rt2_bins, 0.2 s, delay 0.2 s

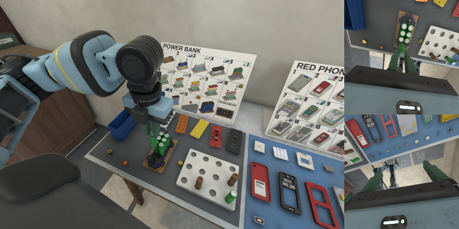R 371 -312 229, 0 0 -100, 0 -100 0, 110. L 404 212 156, 0 0 -100, 7 -100 0, 17. Base. Head 28 43. Camera 203 39 466, 64 34 -68, 47 -88 0

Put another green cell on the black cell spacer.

0 128 128 128 128 128 128 0 128 128 127 128 128 128 234 128 128 128 128 128
